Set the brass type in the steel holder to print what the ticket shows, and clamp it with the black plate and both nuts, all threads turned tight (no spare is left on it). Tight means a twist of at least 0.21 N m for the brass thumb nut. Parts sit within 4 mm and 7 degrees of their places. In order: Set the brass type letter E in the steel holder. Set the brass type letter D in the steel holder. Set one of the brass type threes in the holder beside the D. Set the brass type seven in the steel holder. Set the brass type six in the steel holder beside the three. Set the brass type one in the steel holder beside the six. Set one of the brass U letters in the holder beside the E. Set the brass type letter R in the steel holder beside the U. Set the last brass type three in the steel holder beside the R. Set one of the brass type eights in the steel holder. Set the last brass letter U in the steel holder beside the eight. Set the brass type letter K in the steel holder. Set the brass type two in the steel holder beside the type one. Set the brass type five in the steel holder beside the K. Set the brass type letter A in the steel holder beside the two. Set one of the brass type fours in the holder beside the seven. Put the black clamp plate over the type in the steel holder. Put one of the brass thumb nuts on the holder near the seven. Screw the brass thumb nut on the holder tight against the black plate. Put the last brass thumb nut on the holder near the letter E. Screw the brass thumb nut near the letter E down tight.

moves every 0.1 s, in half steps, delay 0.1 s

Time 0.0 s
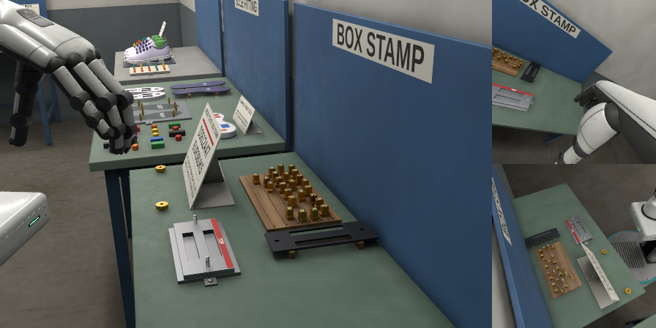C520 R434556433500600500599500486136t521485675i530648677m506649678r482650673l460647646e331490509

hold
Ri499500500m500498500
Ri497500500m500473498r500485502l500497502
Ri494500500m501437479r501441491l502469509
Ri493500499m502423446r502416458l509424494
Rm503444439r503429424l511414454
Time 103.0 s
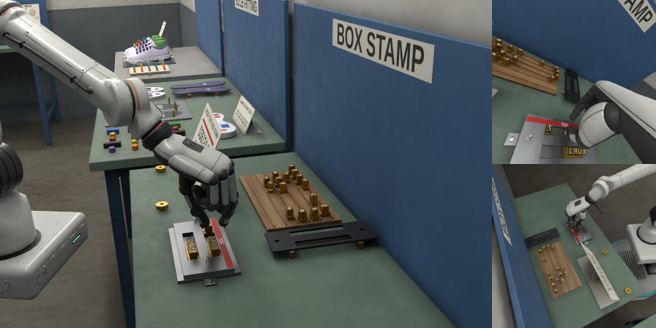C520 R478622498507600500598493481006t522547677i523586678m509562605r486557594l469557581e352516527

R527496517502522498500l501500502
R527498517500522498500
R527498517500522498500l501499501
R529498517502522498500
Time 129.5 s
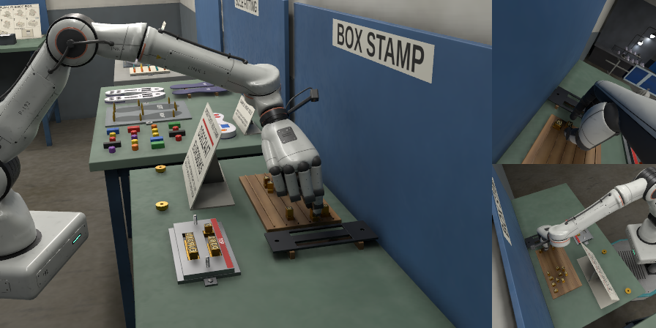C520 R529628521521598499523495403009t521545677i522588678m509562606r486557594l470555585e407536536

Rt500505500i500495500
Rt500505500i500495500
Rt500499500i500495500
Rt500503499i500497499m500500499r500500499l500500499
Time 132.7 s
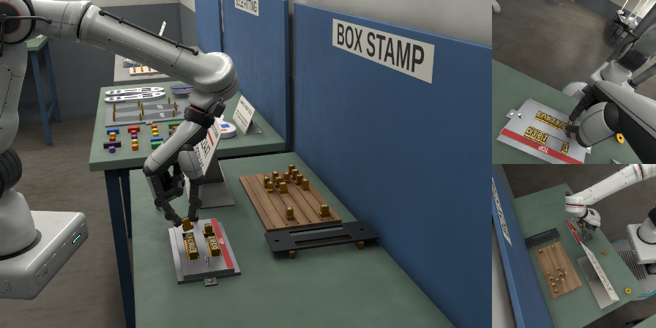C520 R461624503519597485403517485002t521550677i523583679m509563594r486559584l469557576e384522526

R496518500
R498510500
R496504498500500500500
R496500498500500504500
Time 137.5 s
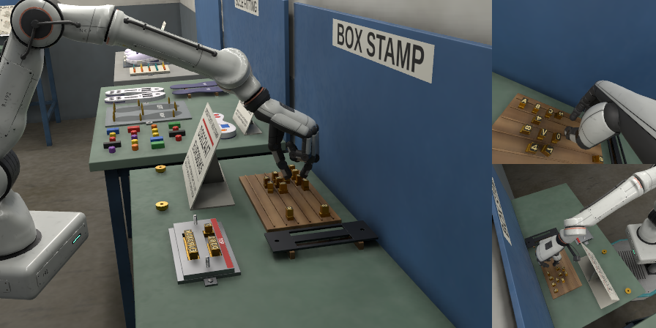C520 R524622558504600499600496506006t521547677i522586678m509562605r486557594l470555584e393526534

R518500515504472496500
R512500508504484496500
hold
hold
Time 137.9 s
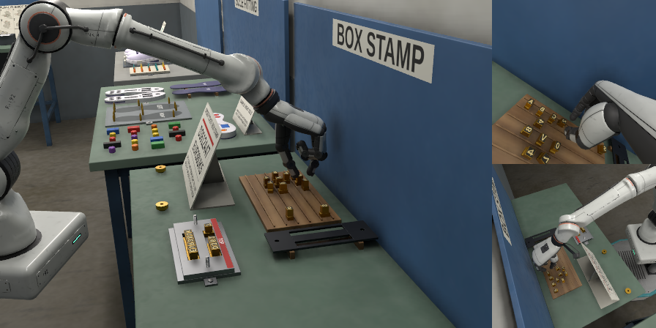C520 R527622561506600500598494519006t521547677i522586678m509562605r486557594l470555584e395528534

hold
hold
R502504508t500498500i500501500
R505512516502500500500
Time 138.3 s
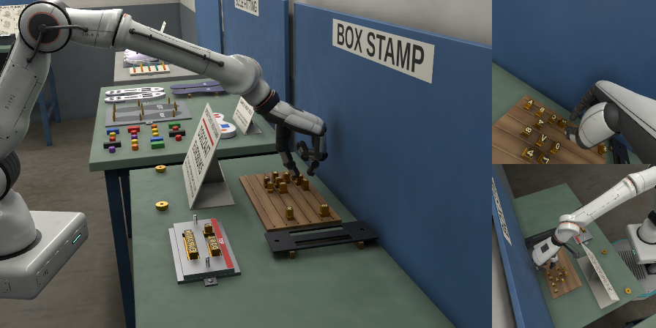C520 R528623561506600501598494519006t521547677i522586678m509562605r486557594l470555584e396528534

R505520516
R504524510
R500522504
R498516500
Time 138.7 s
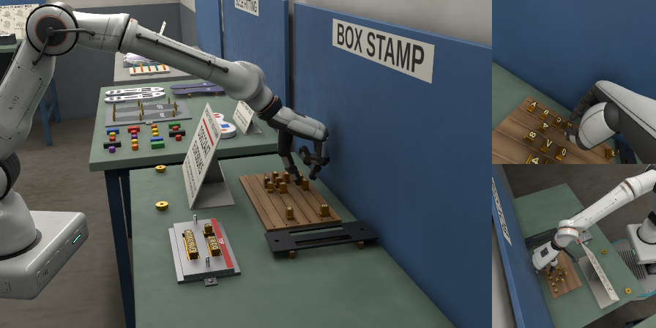C520 R529628564505600502598494519008t521545677i522587678m509562606r486557594l470555584e398530535

R498504500
hold
R498498498
Rt500503500i500497500
Rt500505500i500495500
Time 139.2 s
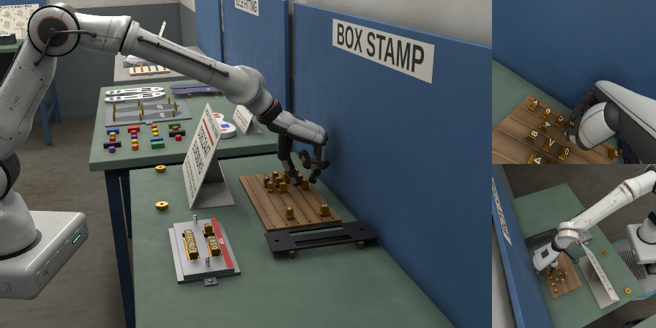C520 R529629564506600502598494519008t521545677i522587678m509562606r486557594l470555584e399530535

Rt500505500i500494500
Rt500504500i501494500
Rt500499500i500498500
Rt500504499i501496498m500500498r500500499l500500499
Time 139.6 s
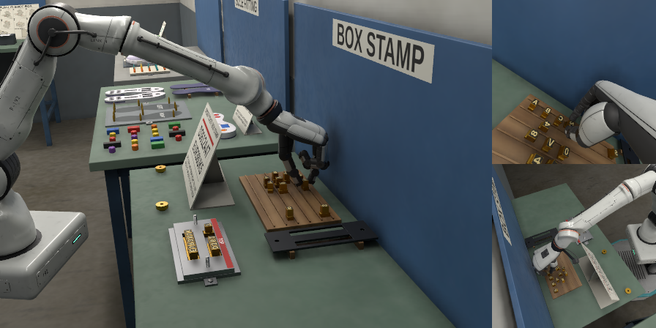C520 R529629564506600502598494519001t521549677i523582679m509562605r486557594l470555584e399530535

Rt501505498i501495498m500499495r500500496l500501497
R498496498t501507498i501495498l501500496
R498494496m500500495r500500496l501501496
R500494488m500500495r500500496l501501496
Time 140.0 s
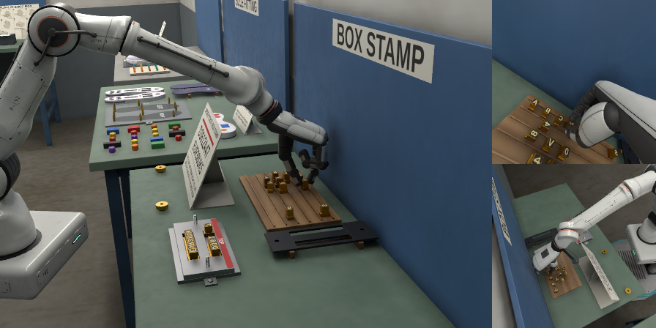C520 R529629564506600502598494519000t522550676i523581678m509561601r486557590l470556581e398530535

R503496482t500505499r500500496
R503500484m500500496r500501497l500501497
hold
Rm500501498r500502498
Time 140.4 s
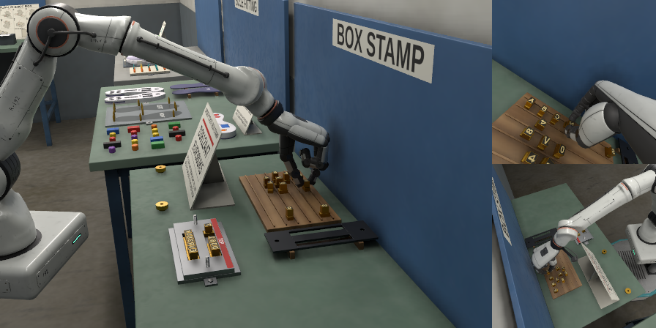C520 R530629561506600502598494519001t521549677i523581678m509562596r486557586l470557577e399530534

R498498498
hold
hold
Rt500503499i500498499
Rt500499500i500499500
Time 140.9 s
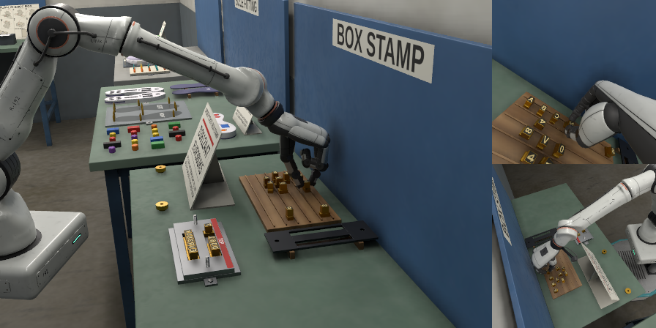C520 R530629561506600502598494519001t521549677i523581678m509563595r486559584l470557576e399530534

Ri500501500
R498496500t500498500i500502500
R498488500t500498500i500503500
R498478498500502500500t500497500i499503500
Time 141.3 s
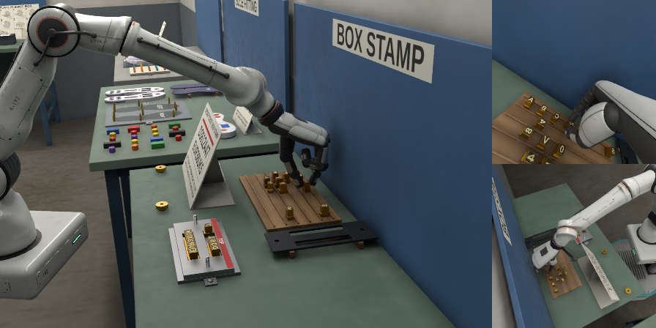C520 R530628561506600502598494519004t521547677i523583678m509563595r486559584l470557576e399530534

R496466498500508498500t500499500i499503500m500500501r500500501
R494464498500514496500t500501500m500500503r500499503l500498503
R492474500502522496500m500501505l500498506
R492488500502530494500m500501505r499500503
